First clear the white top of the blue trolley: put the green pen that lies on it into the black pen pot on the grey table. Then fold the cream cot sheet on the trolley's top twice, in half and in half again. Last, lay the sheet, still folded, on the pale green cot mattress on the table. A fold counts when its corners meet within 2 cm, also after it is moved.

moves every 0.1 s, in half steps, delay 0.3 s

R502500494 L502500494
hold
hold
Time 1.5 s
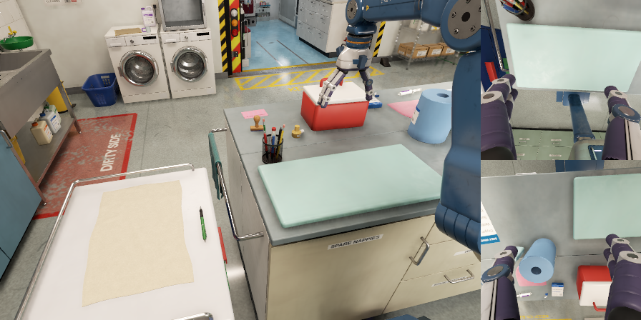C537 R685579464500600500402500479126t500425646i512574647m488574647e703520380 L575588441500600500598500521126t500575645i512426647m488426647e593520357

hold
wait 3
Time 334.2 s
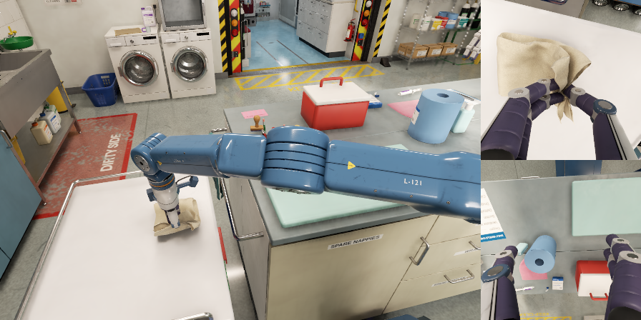C537 R685564464500600500402500479126t500425646i512574647m488574647e703504379 L451645377501600507536506407000t500511646i512497642m488497642e520565330

hold
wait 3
L514504477497500501500
L513516468494500500500
L510520463494500498500
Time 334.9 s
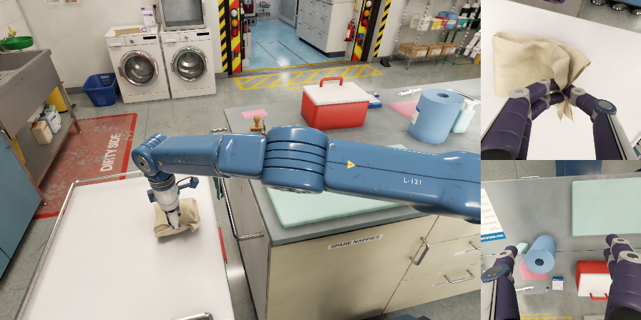C537 R685564464500600500402500479126t500425646i512574647m488574647e703504379 L451645377501600506536505407000t500511646i512497642m488497642e520565331

L509520467494500500500
L510520470494498500500
L512518470494498500500
L512508479
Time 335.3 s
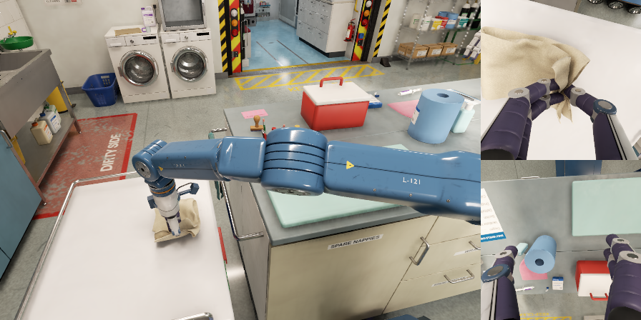C537 R685564464500600500402500479126t500425646i512574647m488574647e703504379 L451649373502600503536502407000t500511646i512497642m488497642e520567331

hold
hold
hold
Lt500511499i500493505m500494505
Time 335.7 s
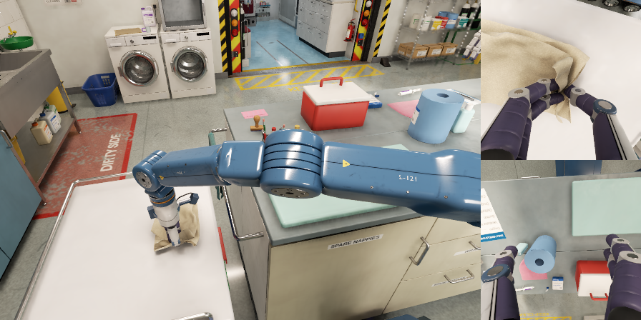C537 R685564464500600500402500479126t500425646i512574647m488574647e703504379 L451654370503600499537498407000t500511646i512497642m488497642e520569333

Lt500513500
L513492487t500514500m500493504
Lt500516501m500496502
Lt500517500
Lt500516499
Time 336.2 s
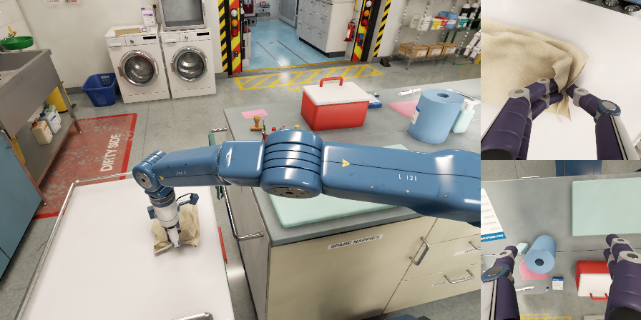C537 R685564464500600500402500479126t500425646i512574647m488574647e703504379 L451654370502600499537498407011t500521646i512492646m488493646e520569333

hold
hold
hold
hold
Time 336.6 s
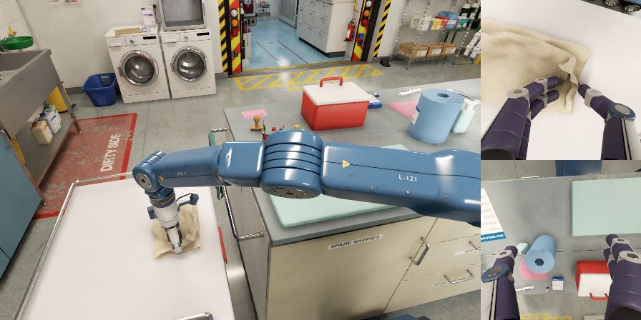C537 R685564464500600500402500479126t500425646i512574647m488574647e703504379 L451654370502600499537498407031t500539646i512491647m488490647e520569333

hold
L511488493490502499500
L511484498480502495500
L519490513479506495500
L526498517482508498500
